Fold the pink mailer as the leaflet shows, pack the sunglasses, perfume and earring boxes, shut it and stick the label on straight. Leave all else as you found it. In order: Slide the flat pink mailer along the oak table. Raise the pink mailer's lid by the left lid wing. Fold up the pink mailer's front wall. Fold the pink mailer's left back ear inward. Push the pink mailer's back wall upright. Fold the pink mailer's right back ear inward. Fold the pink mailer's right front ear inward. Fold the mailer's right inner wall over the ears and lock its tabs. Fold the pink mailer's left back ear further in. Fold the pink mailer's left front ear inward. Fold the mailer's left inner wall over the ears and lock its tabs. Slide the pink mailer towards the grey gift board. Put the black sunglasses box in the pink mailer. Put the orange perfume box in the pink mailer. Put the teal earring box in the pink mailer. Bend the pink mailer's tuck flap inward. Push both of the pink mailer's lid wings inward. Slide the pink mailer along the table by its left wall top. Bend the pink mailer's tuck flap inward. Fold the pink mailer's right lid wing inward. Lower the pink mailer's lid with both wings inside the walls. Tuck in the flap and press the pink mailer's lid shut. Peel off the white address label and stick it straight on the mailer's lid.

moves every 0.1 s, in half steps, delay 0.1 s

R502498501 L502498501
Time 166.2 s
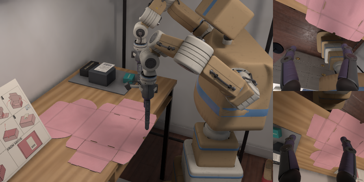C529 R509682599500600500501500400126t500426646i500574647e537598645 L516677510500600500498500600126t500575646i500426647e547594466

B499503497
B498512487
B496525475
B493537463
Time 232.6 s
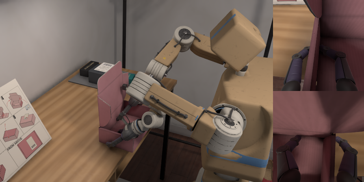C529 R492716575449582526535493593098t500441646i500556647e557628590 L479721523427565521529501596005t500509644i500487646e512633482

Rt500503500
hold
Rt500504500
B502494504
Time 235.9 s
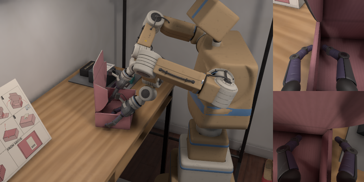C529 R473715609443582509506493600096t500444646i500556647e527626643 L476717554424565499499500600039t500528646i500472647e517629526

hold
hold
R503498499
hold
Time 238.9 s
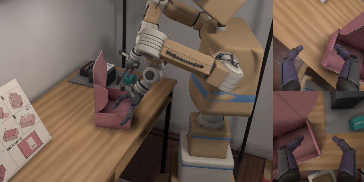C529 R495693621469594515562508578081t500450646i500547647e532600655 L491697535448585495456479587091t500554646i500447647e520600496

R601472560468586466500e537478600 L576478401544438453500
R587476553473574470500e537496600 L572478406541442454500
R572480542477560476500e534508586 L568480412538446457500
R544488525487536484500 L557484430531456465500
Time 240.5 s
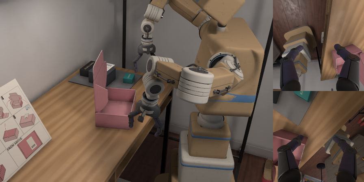C529 R518688634500600500598500521086t500448646i500551647e542597678 L514692506491598519407485532091t500554646i500447647e547609448

B500498503
B500493514
R503498503 B500486529
B499480544
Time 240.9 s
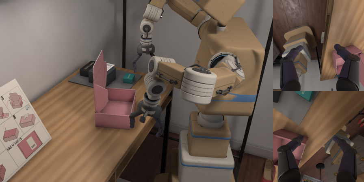C529 R517688633500600501597500524086t500448646i500551647e540597678 L516692505490598519406485530091t500554646i500447647e549609448

B499474556
B500469567
B500468569
B500468569
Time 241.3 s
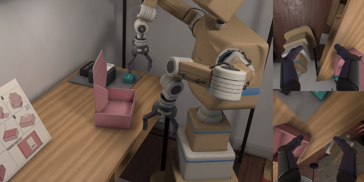C529 R507688630500600500591500543086t500448646i500551647e520598678 L532691504487598516402485511091t500554646i500447647e577609455

B500470566
B499474558
B499480544
B499486530
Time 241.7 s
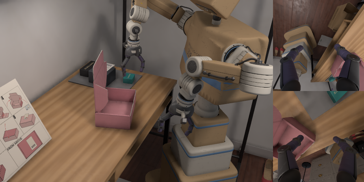C529 R500688625500600500582500557086t500448646i500551647e505597674 L546691505484598514401485494091t500554646i500447647e599609464

B500494513
hold
hold
hold
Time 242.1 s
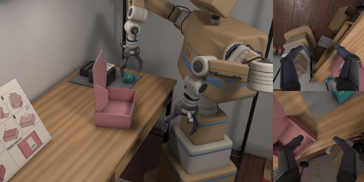C529 R499688624500600500581500559086t500448646i500551647e503597674 L548692505484598513402485491091t500554646i500447647e602609465

hold
hold
L501496503
hold
hold
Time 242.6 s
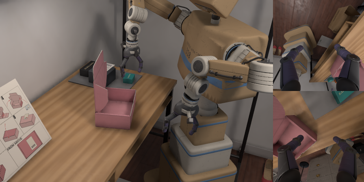C529 R499688624500600500581500559086t500448646i500551647e503597674 L548691505484598513402485492091t500554646i500447647e601609465

R481498523496510500500
R457500546492520499500
R433500575485530499500
R419502593484536498500
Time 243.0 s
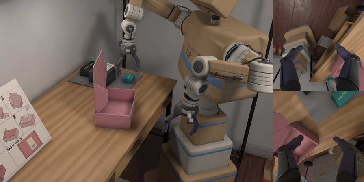C529 R491688632500600495588502548086t500448646i500551647e504601685 L548691505484598514402485492091t500554646i500447647e601609465

R409504604482540497500
R409504602484540498500e525534580
R408504602483542500500e525526563
R407502604483542500500
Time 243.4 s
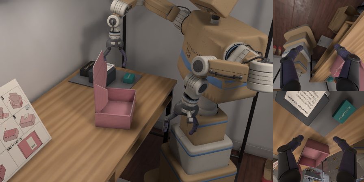C529 R472689653499598481598504520086t500448646i500551647e509608704 L548691505484598513402485492091t500554646i500447647e601609465

R406502605483544500500
R405504603483542500500
R406502601483542500500
R408504600483542500500
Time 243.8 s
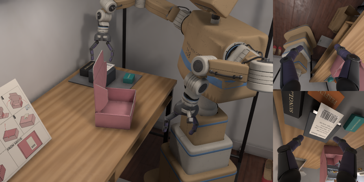C529 R454690672495595470600503492086t500448646i500551647e511612708 L548691505484598513402485492091t500554646i500447647e601609465

R416510592485540499500
R422516581487536501500
R442526557492524503500
R471546525497510503500
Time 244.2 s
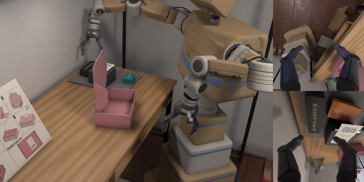C529 R436694692486591462593499464086t500448646i500551647e501623694 L548691505484598513401485492091t500554646i500447647e601609465

R493544506499504502500
R501522498
hold
hold
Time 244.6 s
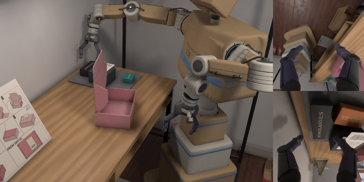C529 R434701693485591462593500463086t500448646i500551647e500628694 L548691505484598513402485492091t500554646i500447647e601609465

hold
hold
R503496497
R505496493
hold
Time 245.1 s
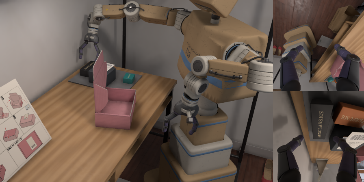C529 R434701693485591462593500463086t500448646i500551647e500628694 L548691505484598513401485492091t500554646i500447647e601609465

hold
R505496498
hold
Rt500504500i500497500
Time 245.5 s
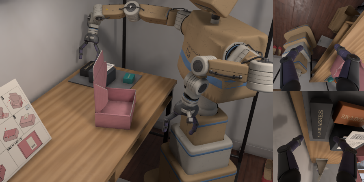C529 R434701692485591462593500463086t500448646i500551647e500628694 L548691505484598513401485492091t500554646i500447647e601609465

R503508499507500498500t500506500i500495500
R501526496516498498500i500495500
R502542494516498498500i500495500
R503546497511498498500i500495500
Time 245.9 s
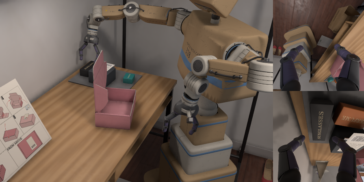C529 R434704692486593467593501463077t500453646i500547647e499629692 L548691505484598513402485492091t500554646i500447647e601609465

R504546500
R504544500t500499500
R503530499t500507500i500487499
Rt500503500i500499500
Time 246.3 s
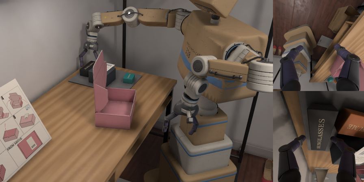C529 R434714692488595471593501464072t500454646i500543647e498635689 L548691505484598513401485492091t500554646i500447647e601609465

Rt500503500
hold
hold
hold
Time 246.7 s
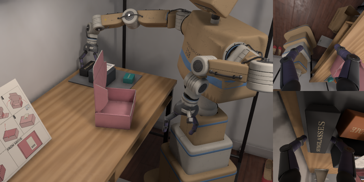C529 R434716692488595471593501464067t500458646i500541646e498637689 L548691505484598513401485492091t500554646i500447647e601609465

R506496500
R506496502
hold
hold
R507496498t500502500i500498500
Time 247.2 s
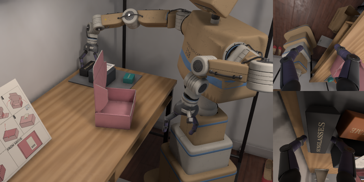C529 R434716692488595471593501464067t500458646i500541646e499637689 L548691505484598513401485492091t500554646i500447647e601609465

Rt500512500i500488500
R507496498
Rt500503500i500496500
Rt500509498i500485497
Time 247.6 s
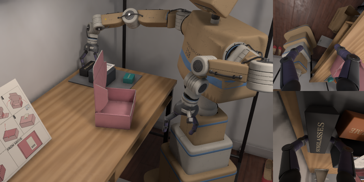C529 R434716692488595471593501464052t500466647i500534647e499636690 L548691505484598513401485492091t500554646i500447647e601609465

R505492498t500519494i500471491
R505470498t500526491i500463486
R504442500t500524493i500466488e496466500
R507418498t500525492i500465487e498452499
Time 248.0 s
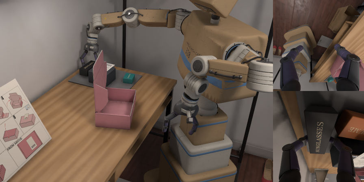C529 R434712692487595471593502464048t500468645i500532646e499632690 L548691505484598513401485492091t500554646i500447647e601609465

R514406492t500523493i500466488e503440503
R536410473t500522494i500467489
R562428451499498497500i500468490
R583450435501492498500t500521494i500469490
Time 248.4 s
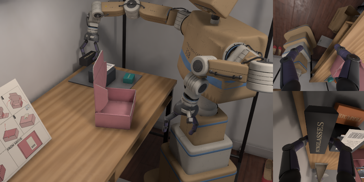C529 R438695689487595471593502464048t500468645i500532646e504619700 L548691505484598513401485492091t500554646i500447647e601609465

R592472426501492498500
R595484421500492500500t500520495i500470491e547498563
R600490412498492499500e537500544
R605494410499492497500e522504526
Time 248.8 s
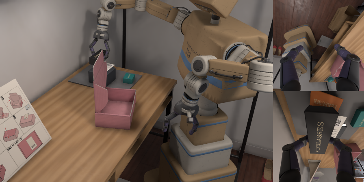C529 R454690675488595472595503468048t500468645i500532646e513618713 L548691505484598513401485492091t500554646i500447647e601609465

R610496409499492497500e514500514
R608494408497492497500
R605494405497492497500
R592496398499492497500
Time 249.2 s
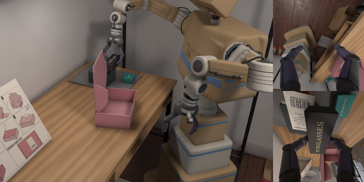C529 R478689654489595471596503474048t500468646i500532646e516618717 L548691505484598513401485492091t500554646i500447647e601609465

R576498390499490497500
R552502381497490497500
R527506373497490497500e440478394
R504508373499490497500
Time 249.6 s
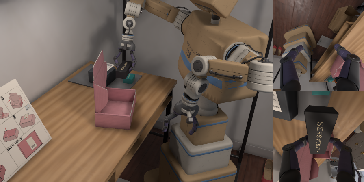C529 R490689634491595471598503479048t500468646i500532646e508615706 L548691505484598513401485492091t500554646i500447647e601609465

R490508376498492499500
R481508375498492499500
R479508376497492501500
R481508392497492501500
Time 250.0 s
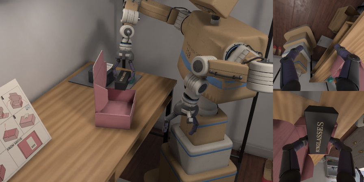C529 R488691605495595471599501486048t500468646i500532646e497613674 L548691505484598513401485492091t500554646i500447647e601609465

R487506416497494501500
R492504448t500519495i500471491
R498500478
hold
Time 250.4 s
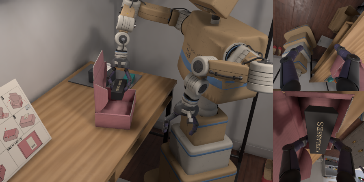C529 R485693589495595470599502490048t500468646i500532646e497614662 L548691505484598513402485492091t500554646i500447647e601609465

hold
hold
hold
R500498504
R500498506
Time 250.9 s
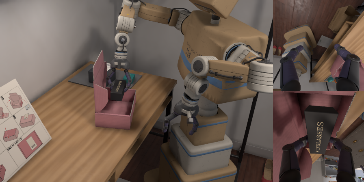C529 R485693589495595469599502490048t500468646i500532646e497614663 L548691505484598514402485492091t500554646i500447647e601609465

hold
R501498503
hold
hold
R497522503
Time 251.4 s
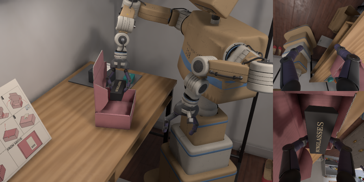C529 R485693589495595469599502490048t500468646i500532646e497614663 L548691505484598514402485492091t500554646i500447647e601609465

R494548504e495528492
R493566506e494534493
R496572505
R499570504
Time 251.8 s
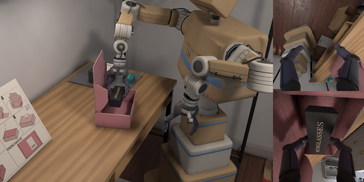C529 R483704589495595470599502490048t500468646i500532646e496619662 L548692505484598513401485492091t500554646i500447647e601609465

R501558503
R501540503
R503524503
R501510503
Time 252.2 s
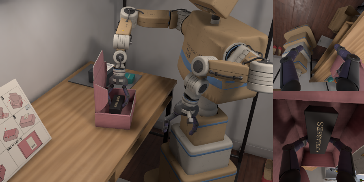C529 R483716589495595469599502490048t500468646i500532646e495628660 L548691505484598514402485492091t500554646i500447647e601609465

hold
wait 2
Rt500510498i500485497
Rt500501500i500499500
R501496503t500498500i500502500
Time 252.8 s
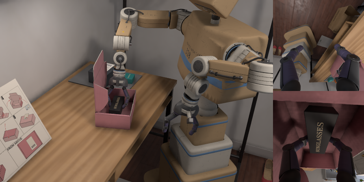C529 R483717589495595469599502490050t500467646i500533646e495628660 L548691505484598514402485492091t500554646i500447647e601609465

R499496502500500504500t500496500i500504500
R495492502501500520500t500492500i500507500
R492488503503500537500t500492500i500507500
R490484505506500552500t500496500i500505500
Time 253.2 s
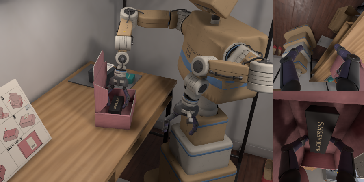C529 R481716590482594471598516490064t500459646i500540647e495627660 L548691505484598514401485492091t500554646i500447647e601609465

R490482505506500558500i500501500
R490484505506500562500
R492484503507500560500
R496486500506500552500e527510414
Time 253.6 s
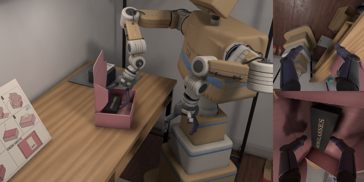C529 R478713590449582474586551492067t500459646i500542647e496625652 L548691505484598513401485492091t500554646i500447647e601609465

R498490499502500539500e526512426
R499496502500502522500i500499500
hold
hold
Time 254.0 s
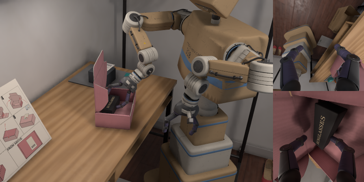C529 R477711590431568476572569492066t500459646i500541647e500627638 L548691505484598513401485492091t500554646i500447647e601609465

R501496503
R504492501t500494500i500506500
R510470502t500482500i500519500e511466489
R520444503t500471500i500529500e521428472
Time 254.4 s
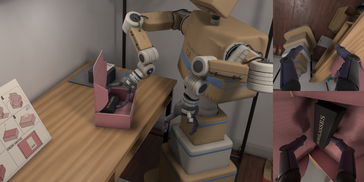C529 R478709590431568476572569492079t500452646i500547647e501625637 L548691505484598514401485492091t500554646i500447647e601609465

R532420512494514498500t500475500i500524500e539398459
R536414529488530493500t500487500i500515499e554388461
R533434553476554489500t500495499i500505499e564398460
R528466577469574486500e562422466
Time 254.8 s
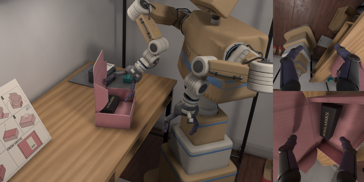C529 R483695594430569480571566477126t500428646i500572647e508608631 L548691505484598514401485492091t500554646i500447647e601609465

R524482588464586482500t500499500e540446490
R521486590464588482500e524452511
R522488588464586482500e505460532
R521488590462588481500e487468555
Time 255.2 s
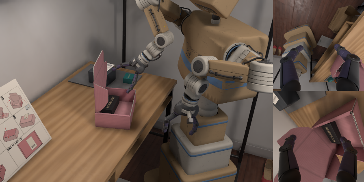C529 R489691614435576505543543420126t500427646i500572646e517592630 L548691505484598514401485492091t500554646i500447647e601609465

R521488590462588481500e473472577
R517488590462588481500e470476596
R509490593461588483500e463486619
R498492594463586484500e464500640
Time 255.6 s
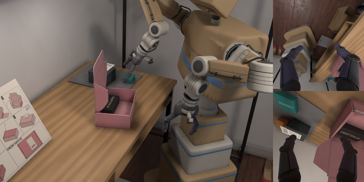C529 R492689633452586518489514402126t500427646i500572646e511587649 L548691505484598514402485492091t500554646i500447647e601609465

R484494597463586486500e473510659
R472498596465584486500e491518659
R460498594466582489500
R452500593466580489500e512552652
